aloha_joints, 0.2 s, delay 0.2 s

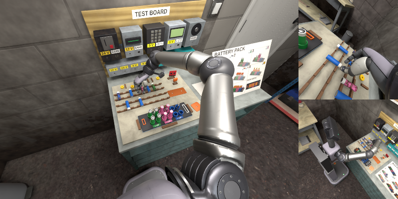R joints 118 42 41 73 -18 -68 -76, 518 -169 920, -21 5 -98, 15 99 1, 4, tips 13 26 104, 13 51 105, 5 36 62, -8 34 55. Torso joints 720. Base. Head -25 52. Camera 120 -33 1386, 56 -26 -79, -42 -91 0
[2.053, 0.726, 0.714, 1.271, -0.309, -1.194, -1.327, 0.05, 0.013, 0.026, 0.104, 0.013, 0.051, 0.105, 0.005, 0.036, 0.062, -0.008, 0.034, 0.055, 0.720, 0.000, 0.000, 0.000, -0.438, 0.908]

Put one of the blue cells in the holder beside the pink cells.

[2.029, 0.694, 0.735, 1.250, -0.329, -1.160, -1.394, 0.07, 0.012, 0.026, 0.104, 0.013, 0.052, 0.105, 0.005, 0.037, 0.063, -0.008, 0.034, 0.056, 0.720, 0.000, 0.000, 0.000, -0.438, 0.908]
